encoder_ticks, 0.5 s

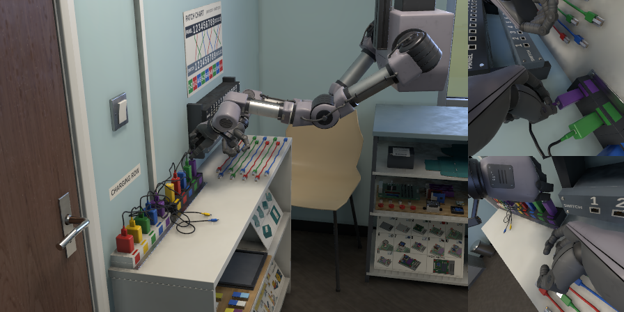R joints 34 -10 70 40 -83 22, 593 1 91, -40 77 -50, 90 24 -35, 9, tips 15 29 109, 22 63 110, 5 44 74, -11 40 66, -27 37 60. L joints 49 -13 51 22 -58 -110, 765 68 119, 75 10 -65, 2 98 17, 0, tips 21 -37 125, 21 -51 119, 5 -47 118, -11 -32 67, -26 -32 61. Torso joints 457. Base. Camera 607 1957 785, 0 -94 -34, -100 0 -3
2434,1937,2840,2504,1099,2296,9,15,29,109,22,63,110,5,44,74,-11,40,66,-27,37,60,2604,1901,2625,2294,1388,794,0,21,-37,125,21,-51,119,5,-47,118,-11,-32,67,-26,-32,61,457,0,0,2048

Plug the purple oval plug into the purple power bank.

2432,1937,2842,2504,1098,2296,10,15,29,109,22,63,110,5,43,74,-12,40,66,-27,37,59,2602,1903,2623,2301,1390,793,0,27,-76,103,20,-33,109,5,-47,118,-11,-33,67,-26,-33,60,457,0,0,2048
